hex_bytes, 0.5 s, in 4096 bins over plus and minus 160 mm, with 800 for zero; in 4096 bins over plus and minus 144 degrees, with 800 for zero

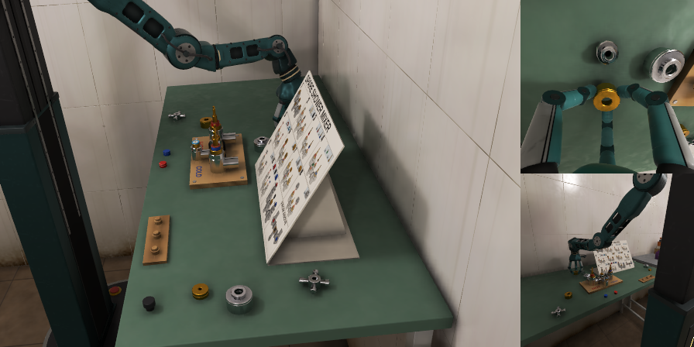R 54 656 1401, -14 99 5, -94 -15 30, 35, tips 0 -27 152, 22 13 152, -22 13 152. Base. Camera 1544, -2 50 87, 100 5 0

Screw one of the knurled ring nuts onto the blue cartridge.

AD4A6D58F84B8077B9DCF8008587D87A47D17C784F7C97CB800800800
